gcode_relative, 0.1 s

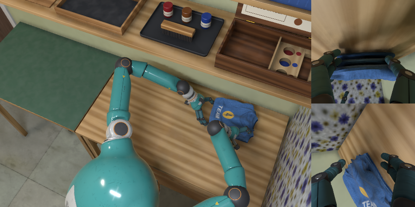R 617 42 113, 60 -9 -79, -80 -11 -59, 84, tips 0 -51 145, 12 50 147, -12 51 147. L 571 257 33, 49 -44 -75, 73 68 7, 105, tips 0 62 146, 12 -61 147, -12 -61 146. Base. Camera 102 -427 1506, 13 50 -86, 93 -36 -7

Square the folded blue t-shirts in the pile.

T1 G91 G1 X-0.7 Y0.0 Z1.0 A0.0 B0.0 C0.0 S86.1
T1 M100 (middle) 0.0 1.1 -0.1
T2 G91 G1 X-1.3 Y1.7 Z0.5 A0.0 B0.0 C0.0 S106.2
T2 M100 (middle) 0.0 -1.6 -0.1
